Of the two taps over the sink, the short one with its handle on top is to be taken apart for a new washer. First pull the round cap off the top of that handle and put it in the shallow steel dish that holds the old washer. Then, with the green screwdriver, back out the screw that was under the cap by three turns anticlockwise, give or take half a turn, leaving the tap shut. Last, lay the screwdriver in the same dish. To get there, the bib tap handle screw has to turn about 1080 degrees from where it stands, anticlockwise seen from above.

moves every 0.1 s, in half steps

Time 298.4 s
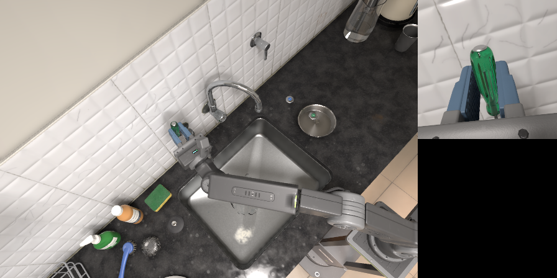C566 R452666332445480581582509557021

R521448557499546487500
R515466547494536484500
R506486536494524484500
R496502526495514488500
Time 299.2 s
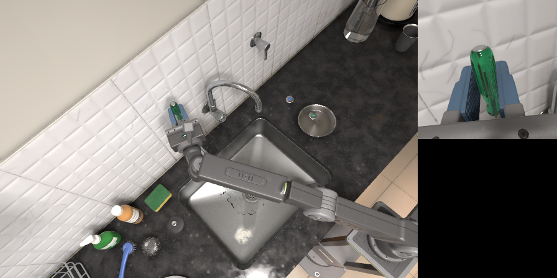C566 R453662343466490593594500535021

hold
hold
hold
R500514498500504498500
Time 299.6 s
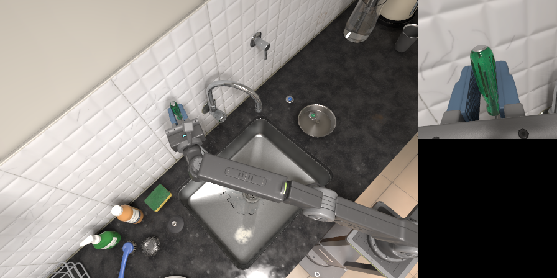C566 R453662343466490593594500535021

R500526498500508498500
R499534498499506498500
R496528499497502497500
R496528501495496495500
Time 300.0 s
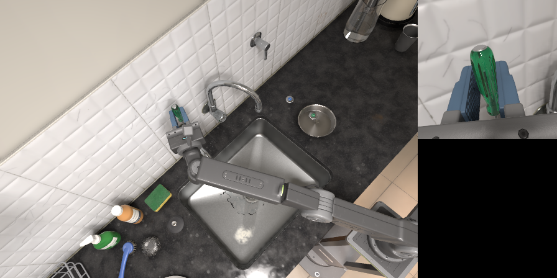C566 R453665342469489594595499532021

R494528501497490495500
R494528501500476498500
R493530502506462501500
R495530503507454504500
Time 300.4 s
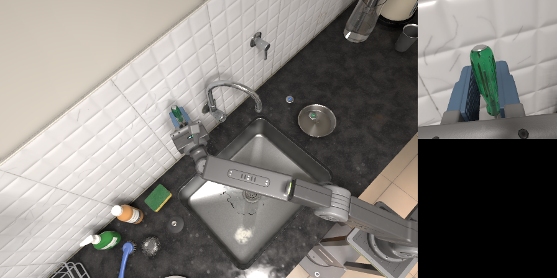C566 R453666342451484586587499549022

R496522501509452504500
R496522499507452504500
R498522500505452505500
R502500499506454510500
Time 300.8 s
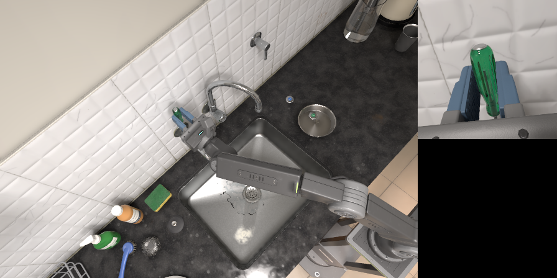C566 R453669342426478564565499576021

R500500500508456510500
R498500500507454512500
R496498499507452514500
R496498499505452514500
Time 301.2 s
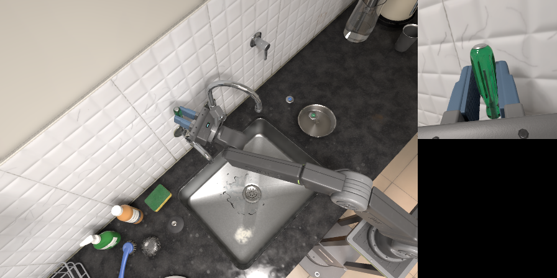C566 R452669342412470536538500593021

R497498497503452511500
R497498497502450507500
R497498497503450505500
R499498498501450504500
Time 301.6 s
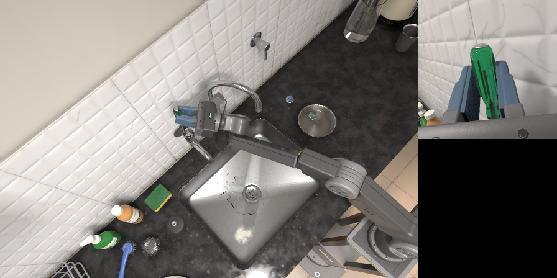C566 R452669341405468503504500600021

R499496498501452504500
R499496498501452504500
R499496498499454504500
R503492497499464504500
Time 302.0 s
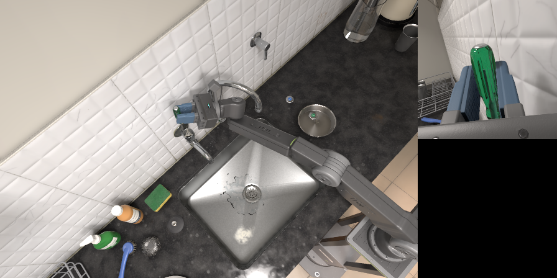C566 R452668341410467472471500596021

R505478497501482506500
R504470499501500506500
R502476500501512504500
R498486500500526502500
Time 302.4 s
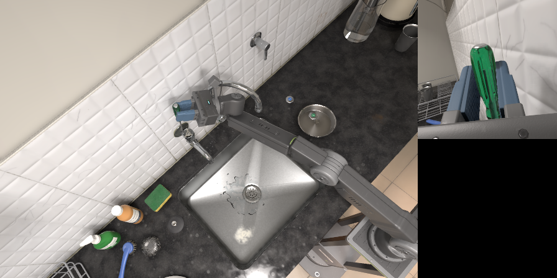C566 R452664341411464473472499596021

R498494501500544502500
R500496502500558500500
R501500504500566500500
R501502502500566500500
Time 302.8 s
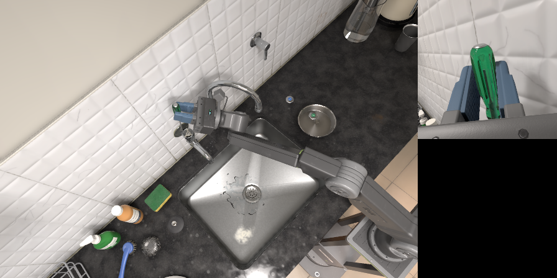C566 R452663341408463512513499599021

R500502502500564498500
R500500502499562498500
R500500502498562500500
R501500502500562502500
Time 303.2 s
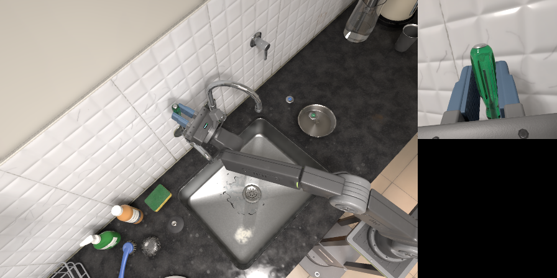C566 R453663342422464551555499584021

R501500504500564500500
R501500504500566500500
R501502502500566500500
R503504503498564500500
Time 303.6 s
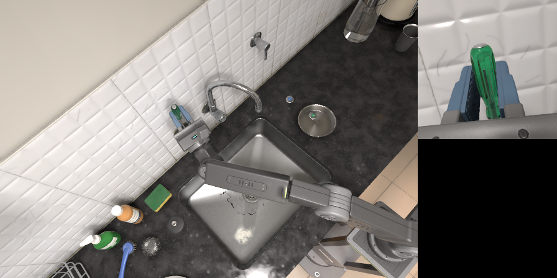C566 R453663342449463577583499555021

R504504501499552498500
R502506500499534498500
R502502500
R502500500502504500500
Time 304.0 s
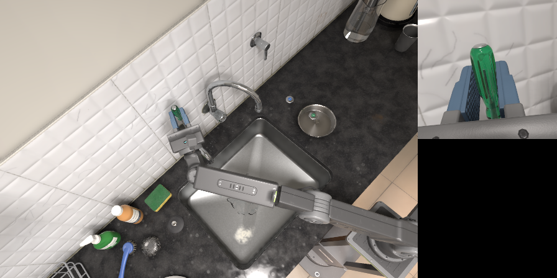C566 R453664342470464589595499531021

hold
hold
hold
R498496500
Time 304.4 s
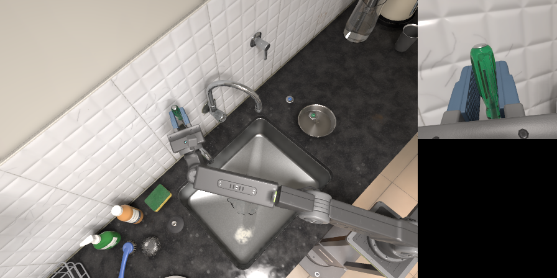C566 R453664342471463588595499531021

R500494500498502500500
R505496495491506502500
R510498492486512505500
R508502492490514506500
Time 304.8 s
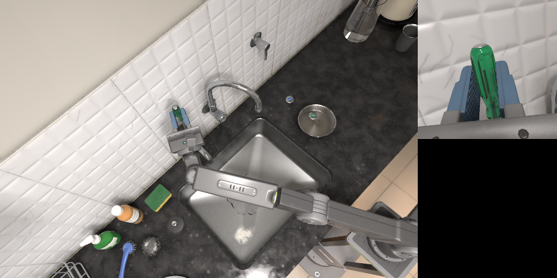C566 R455663341477469592597503526021

R507506496495512503500
R505506497
hold
hold
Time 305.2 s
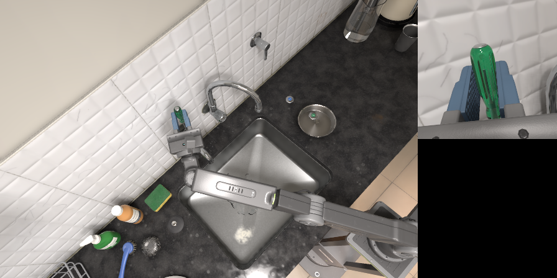C566 R455664341480470593598504522021

hold
R500506500500502502500
R500514502
R498522501
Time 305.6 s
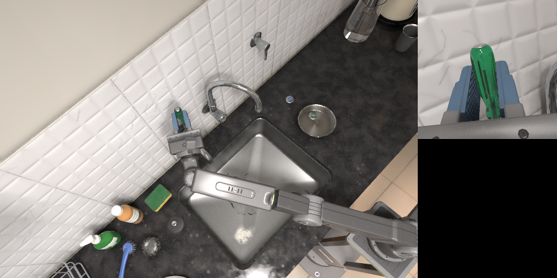C566 R455665341482469593598505521021

R496524501499500498500
R493526502497496495500
R491526504496490493500
R490522508496476493500
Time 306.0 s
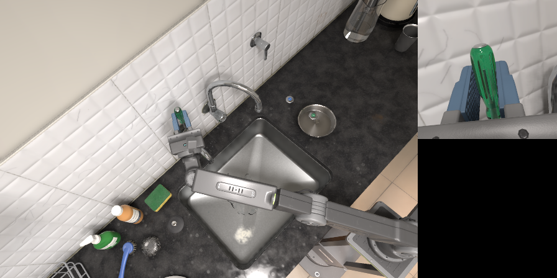C566 R455665341479469593597504524021

R490518508494462492500
R490516508494454492500
R490516506496450491500
R491516502498446493500
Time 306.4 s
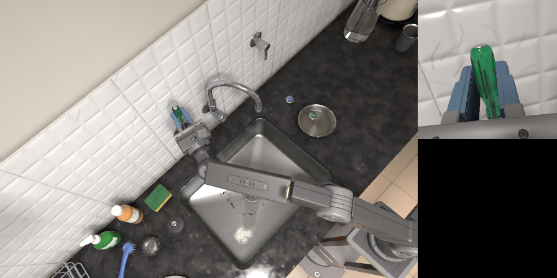C566 R453665342447472580583501556021

R493516502498446493500
R494516501498448493500
R498516500497450495500
R500510498497450495500
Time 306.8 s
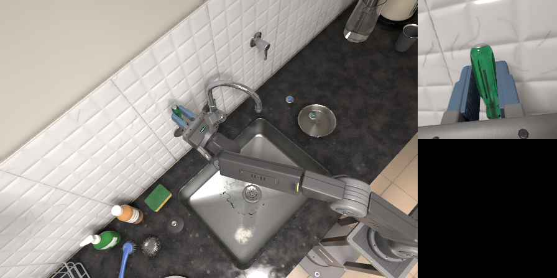C566 R452666342421473555557500582021

R500510500497452495500
R500510500499452496500
R499508498499450496500
R499508498499446496500
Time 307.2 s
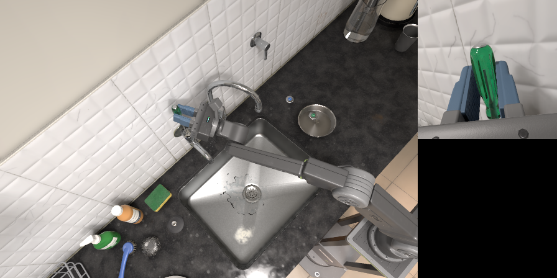C566 R452666342407473525526500597021

R499508498501446496500
R500508498501446496500
R501508496500446498500
R502504499500456498500
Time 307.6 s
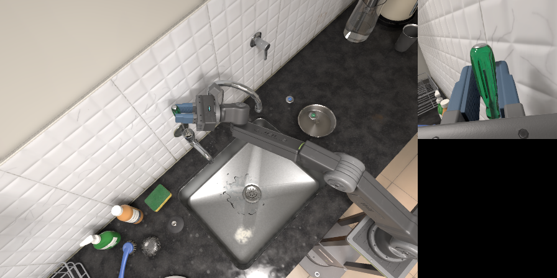C566 R452666341404474488488500599021

R502496499500476498500
R502488500500496498500
R502484500500510500500
R500488502500526500500
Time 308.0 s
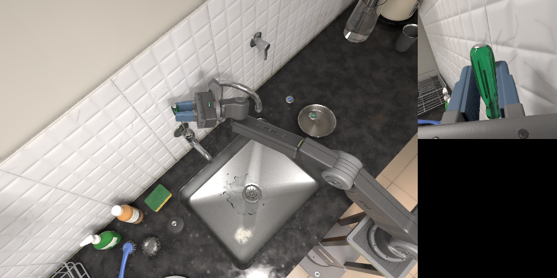C566 R452664341404474488487500599021

R500494502500546500500
R501498502500556500500
R501502502500556500500
R501502504500554500500
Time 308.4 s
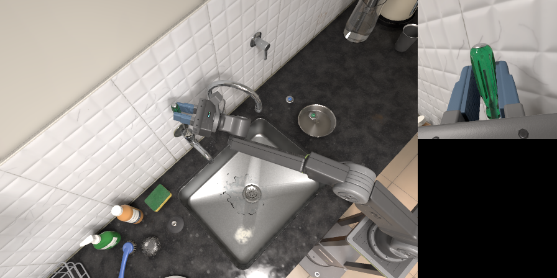C566 R452664342407473524525499597021

R500500502498552500500
R500500500498548500500
R500500500500546500500
R501500502500548500500
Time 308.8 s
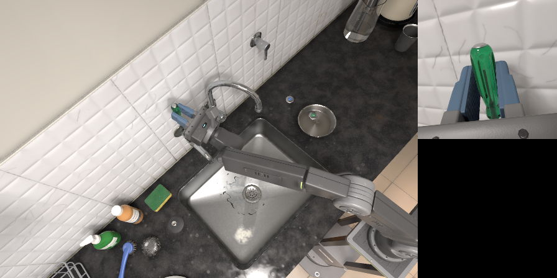C566 R452664342420474554556500583021

R501502502500550500500
R504500501500554500500
R506502501500560502500
R509502498501560502500
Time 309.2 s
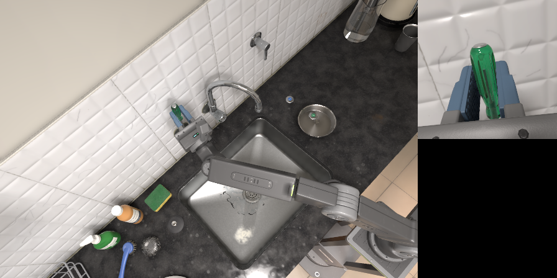C566 R453663342448473581584501554021

R509504498503556505500
R509502496503550505500
R507504496503540505500
R505502495503526505500
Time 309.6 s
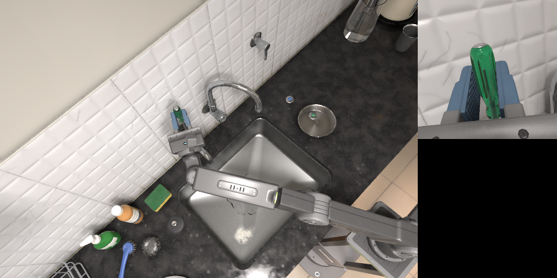C566 R455664341478470593597503524021

R505502497501514502500
hold
hold
hold
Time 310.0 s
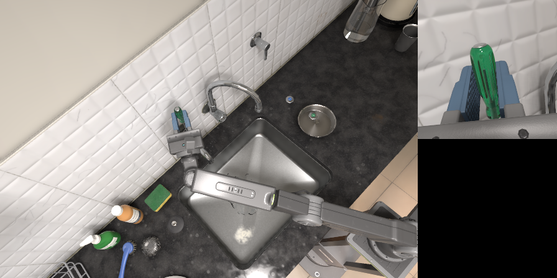C566 R455665341482470593598504520021

R495500505497496497500
R492502508493492494500
R494504507493494494500
R498508501
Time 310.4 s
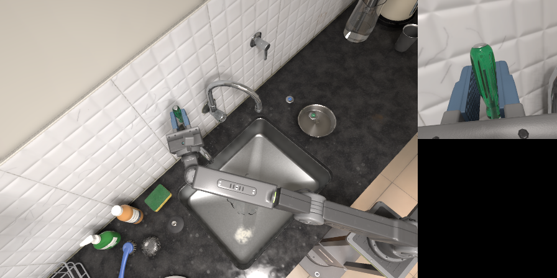C566 R454665342477473594597502524021

R500514500
R498516501498500500500
R497516503
hold
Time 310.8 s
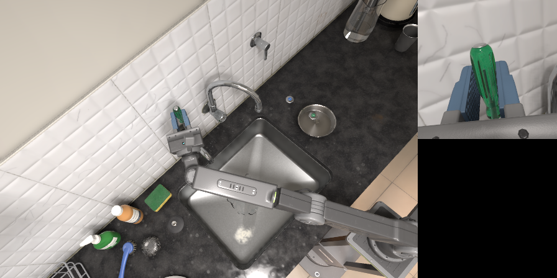C566 R454666342477474594597502524021

hold
R496518501499494498500
R493518502499486498500
R493518504497472495500
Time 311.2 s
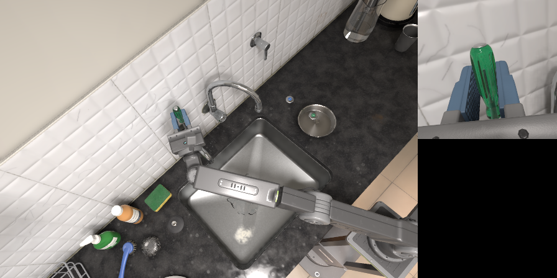C566 R454666342471474592595501530021

R491518504497460495500
R491518504497452495500
R491518502497450495500
R494518501497450495500
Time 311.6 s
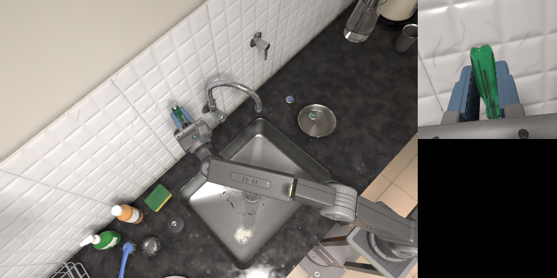C566 R453666342442475578580500560021

R494518499497450495500
R496518499497450495500
R498516500497452495500
R498516500497454495500
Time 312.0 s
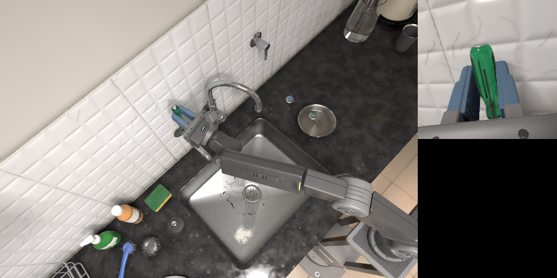C566 R452666342419475553555500584021

R498516500499454496500
R498516500499452496500
R498516500499450494500
R499516498501450494500
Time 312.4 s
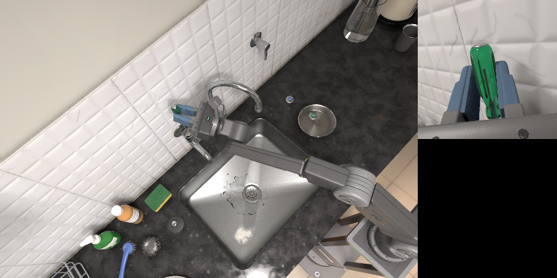C566 R452666342406476523523501597021

R499514498501450496500
R499514498501448496500
R498514500501448496500
R500516500501462496500
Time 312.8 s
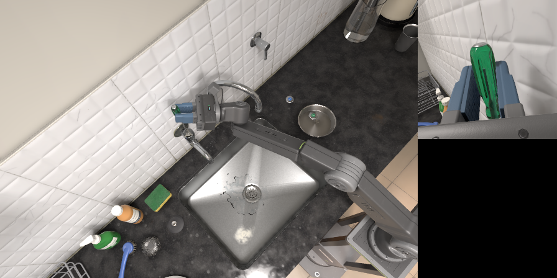C566 R452666341404476488488501599021

R500516500503482497500
hold
hold
R499514504501500496500
